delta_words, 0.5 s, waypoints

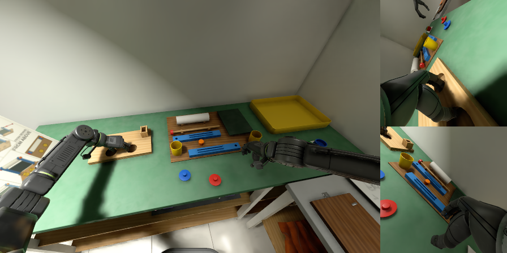R 235 500 315, 0 100 0, -26 0 97, 45, tips 12 11 105, 17 68 105, 4 68 105, -11 68 102, -23 71 92. L -350 605 432, -5 96 26, -98 0 -18, 40, tips 14 -10 105, 20 -64 106, 5 -63 105, -8 -36 47, -18 -35 43. Base. Head 0 45. Camera 624, 0 71 71, 100 0 0

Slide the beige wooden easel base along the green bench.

R right 0 close 1t500500500i500500500m500500500r500500500l500499500 L down 1 tipaway 0 open 19t499511499i500486500m500488500r500502503l501502502 B500500500 E499500
